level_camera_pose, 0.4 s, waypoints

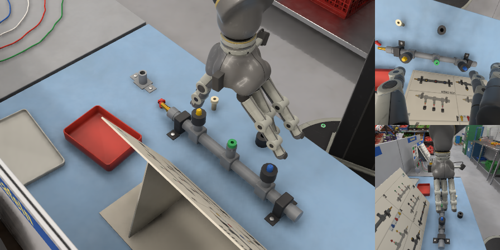R 110 701 624, 6 100 -5, 78 -8 -62, 152, tips 0 -92 176, 30 122 160, 0 90 179, -30 121 160. Camera 865, 2 76 65, 100 -3 0
R527675406506600495578492438152t500500500i500500500m500500500r500500500

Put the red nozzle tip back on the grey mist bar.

R525676410502600492562493422132t500514499i500503497m500484499r500504497
